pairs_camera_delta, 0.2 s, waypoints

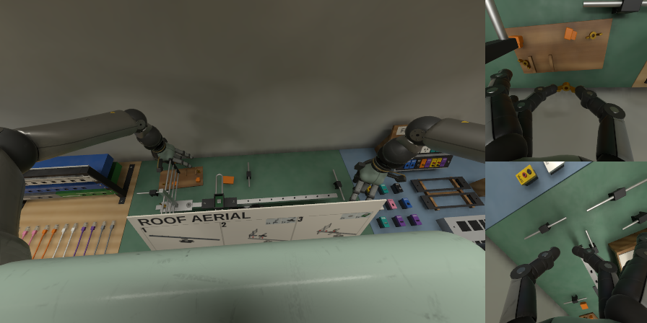R 450 90 718, 0 52 85, -32 81 -49, 18, tips 0 -19 145, 23 102 129, 0 17 147, -23 101 131. L -332 0 853, 0 39 92, -100 -2 1, 27, tips 0 23 145, 23 -87 140, 0 -21 146, -23 -87 141. Base. Camera 844, 0 -52 -85

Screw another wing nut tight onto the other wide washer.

R: position x=+0 y=+0 z=+0 grip=+1 thumb thumb_x=+0 thumb_y=+0 thumb_z=+0 index index_x=+0 index_y=+0 index_z=+0 middle middle_x=+0 middle_y=+0 middle_z=+0 ring ring_x=+0 ring_y=+3 ring_z=-3 | L: position x=+9 y=-31 z=-51 rotation rx=-0.6 ry=-0.3 rz=-0.4 grip=-15 thumb thumb_x=+0 thumb_y=-10 thumb_z=-3 index index_x=+0 index_y=+7 index_z=+4 middle middle_x=+0 middle_y=+16 middle_z=-5 ring ring_x=+0 ring_y=+6 ring_z=+3 | base forward=+0 left=+0 turn_left=+0.0
